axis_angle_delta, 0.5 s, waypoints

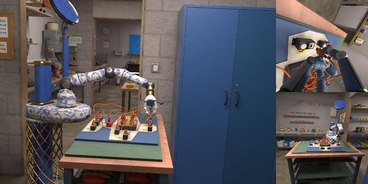R 733 33 119, 29 -65 -70, 7 -72 69, 21, tips 0 28 102, 12 1 146, -15 2 148. Base. Camera 1273 -1705 555, -34 93 -15, 93 35 4

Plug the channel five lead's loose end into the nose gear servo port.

position: 0.0 0.0 -1.5; rotation: 0.08 0.17 0.98 0.2; gripper: 0.6; thumb: 0.0 0.0 0.0; index: -1.4 -0.1 -0.6; middle: 1.6 -0.3 -0.7
base: 0.0 0.0 0.0
